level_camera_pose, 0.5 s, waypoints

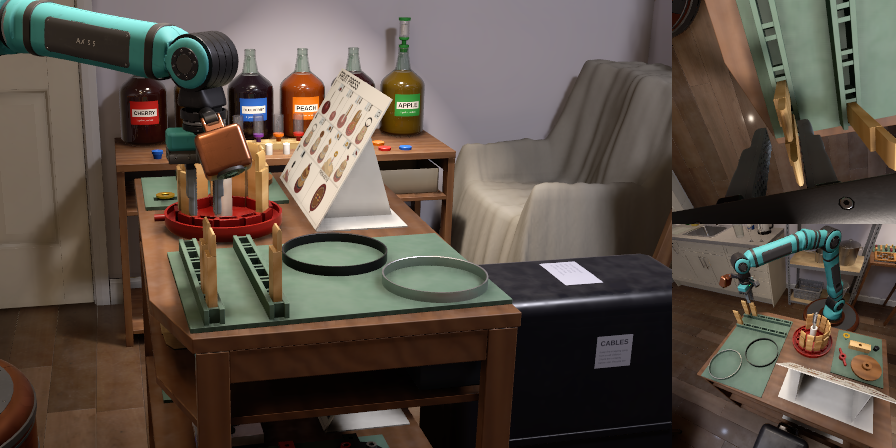R -197 423 1435, -1 100 -2, 97 1 26, 26. Camera 594, 0 30 95, 100 -1 0
R451606609499600498597501526026

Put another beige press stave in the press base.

R451616608501600500597499526000
